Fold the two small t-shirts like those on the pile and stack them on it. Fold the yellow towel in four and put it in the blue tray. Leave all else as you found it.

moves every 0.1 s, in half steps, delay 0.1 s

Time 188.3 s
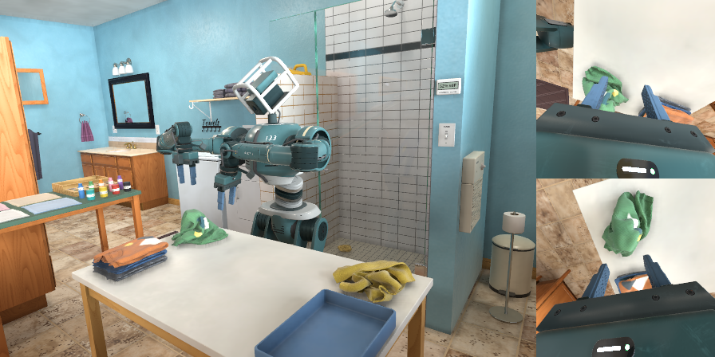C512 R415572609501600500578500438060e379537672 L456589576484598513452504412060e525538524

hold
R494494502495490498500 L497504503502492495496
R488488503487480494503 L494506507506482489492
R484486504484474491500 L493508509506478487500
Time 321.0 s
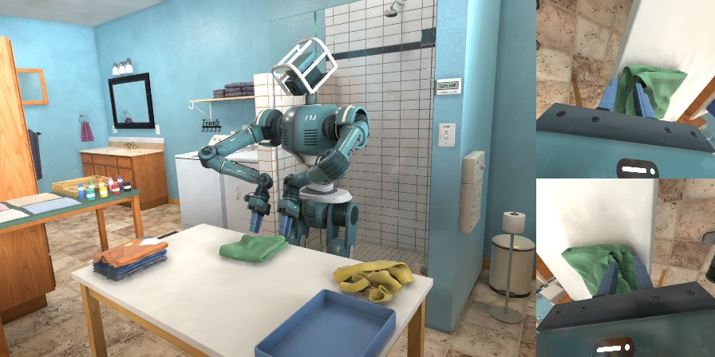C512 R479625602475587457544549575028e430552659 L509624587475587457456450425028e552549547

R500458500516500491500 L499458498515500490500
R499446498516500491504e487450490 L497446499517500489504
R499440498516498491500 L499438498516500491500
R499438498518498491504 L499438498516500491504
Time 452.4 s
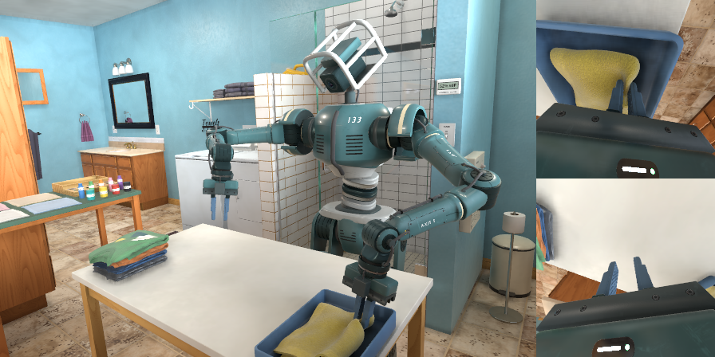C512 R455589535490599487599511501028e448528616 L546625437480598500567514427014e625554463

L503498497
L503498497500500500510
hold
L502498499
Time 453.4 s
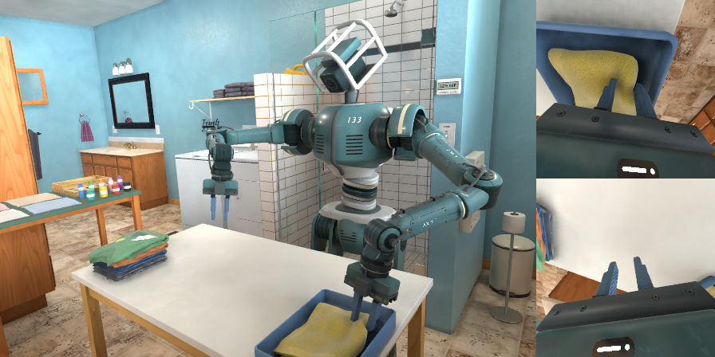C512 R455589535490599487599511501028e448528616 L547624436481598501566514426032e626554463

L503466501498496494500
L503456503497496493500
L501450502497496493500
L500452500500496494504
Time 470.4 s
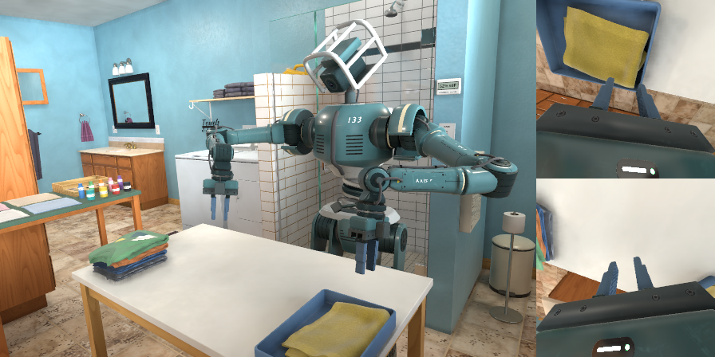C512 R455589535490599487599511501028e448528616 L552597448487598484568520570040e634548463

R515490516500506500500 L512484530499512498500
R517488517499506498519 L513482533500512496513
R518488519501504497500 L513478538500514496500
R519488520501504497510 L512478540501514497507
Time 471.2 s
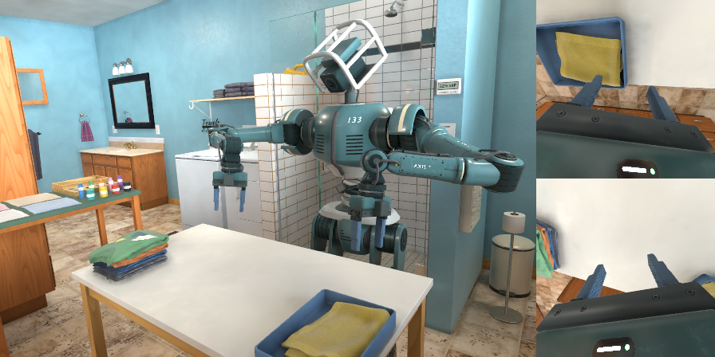C512 R463584543490599487599509494075e449527622 L557588464489598486581517556079e638545463

R522486522 L515476542501514497500
R520486524500504500509 L515476543501512497508
R520488522501506497500 L515476542501512497500
R519488520501506497510 L513478538500512496507
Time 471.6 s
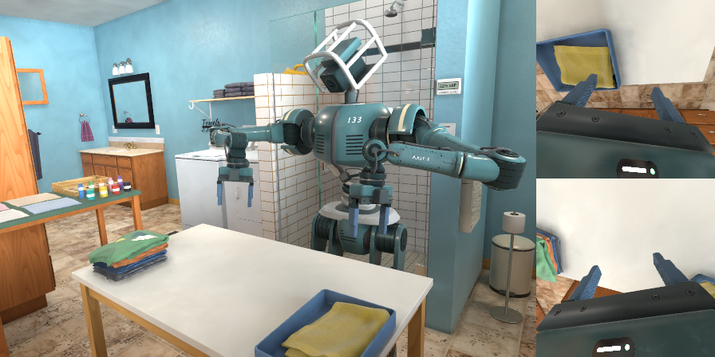C512 R467581548490599488599509490092e450526625 L561583473489599487586515548095e638543463

R517488517501504497500 L512480534500512496500
R517490517500504500509 L510482535501512497508e494488496
R515492516500506500500 L509484529501514497500
R512492513501506497500 L509488522500512496500
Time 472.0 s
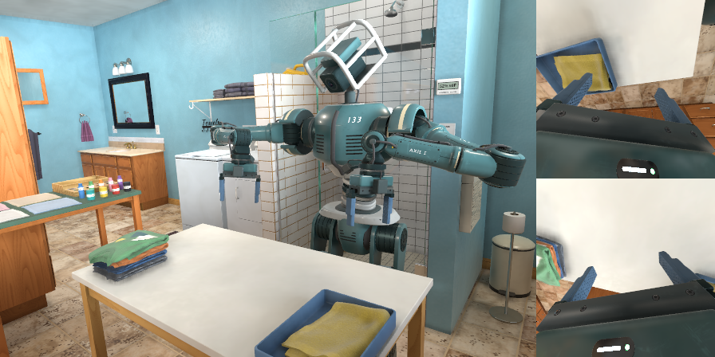C512 R471578551491599489599508486110e450525628 L563579480490599488591513540110e637541462

R507496506 L505494513501508497500
R503500501500500500500
L500500500500500500500
R500500500
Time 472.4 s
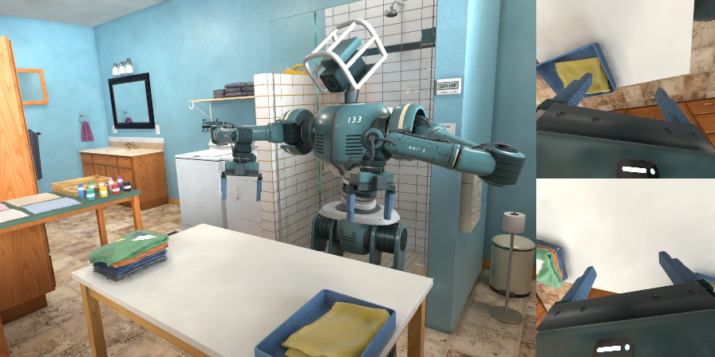C512 R473578553491599489599507484110e450525629 L564578483491599489593512535110e637540462

hold
L500500500
hold
hold
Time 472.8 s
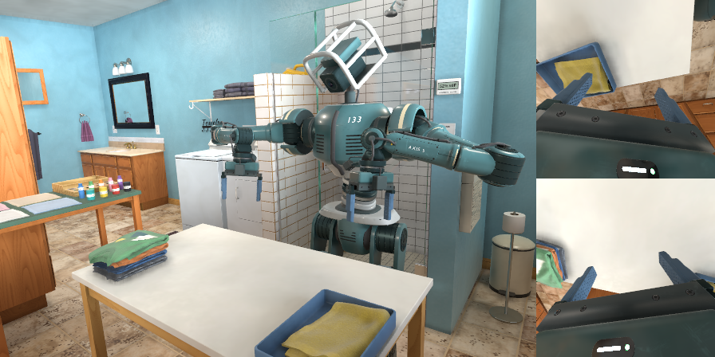C512 R472577553491599489599507484110e450525629 L564577483491599489593512535110e637540462

hold
hold
hold
hold
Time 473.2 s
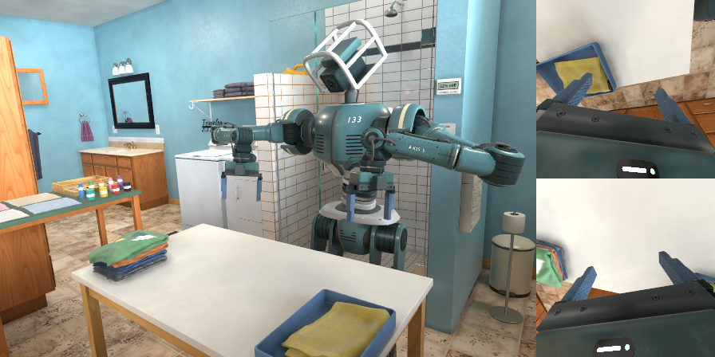C512 R472577553491599489599507484110e450525629 L564577483491599489593512535110e637540462

done
